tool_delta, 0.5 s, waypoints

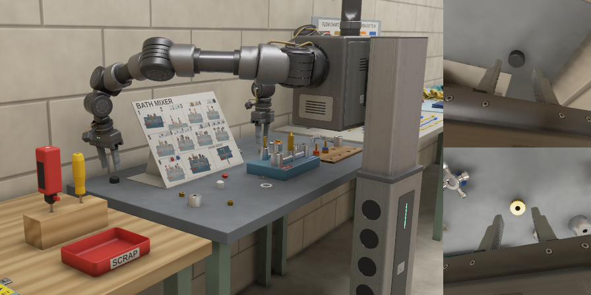R 168 422 2020, 0 100 0, 59 0 81, 46. L -359 423 1600, 12 98 15, -81 0 58, 50. Base. Camera 1304, 0 22 98, 100 -1 0

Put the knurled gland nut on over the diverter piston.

R501501539 L499500500 B500500500
